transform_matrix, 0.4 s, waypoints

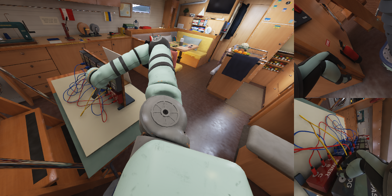R 418 -495 1024, -20 -48 -85, 91 -41 1, 1, tips 10 30 105, 14 50 107, 5 38 53. L 130 338 538, 0 0 -100, -99 17 0, 13, tips 13 -22 105, 13 -57 105, 5 -37 62. Base. Head -72 40. Camera 61 -82 1415, 17 -73 -66, -95 -30 8
right matrix: 0.352 0.914 -0.202 0.418 0.775 -0.406 -0.485 -0.495 -0.525 0.014 -0.851 1.024; gripper: 0.001; thumb: 0.010 0.030 0.105; index: 0.014 0.050 0.107; middle: 0.005 0.038 0.053
left matrix: -0.172 -0.985 0.001 0.130 -0.985 0.172 -0.002 0.338 0.002 -0.001 -1.000 0.538; gripper: 0.013; thumb: 0.013 -0.022 0.105; index: 0.013 -0.057 0.105; middle: 0.005 -0.037 0.062
base: 0.000 0.000 0.000
head: -1.264 0.703

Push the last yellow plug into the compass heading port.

right matrix: 0.443 0.858 -0.260 0.415 0.727 -0.514 -0.455 -0.499 -0.524 0.013 -0.852 1.025; gripper: 0.000; thumb: 0.014 0.042 0.101; index: 0.015 0.036 0.103
left matrix: -0.172 -0.985 0.001 0.130 -0.985 0.172 -0.002 0.338 0.002 -0.002 -1.000 0.538; thumb: 0.013 -0.021 0.105; middle: 0.005 -0.037 0.063
base: 0.000 0.000 -0.001
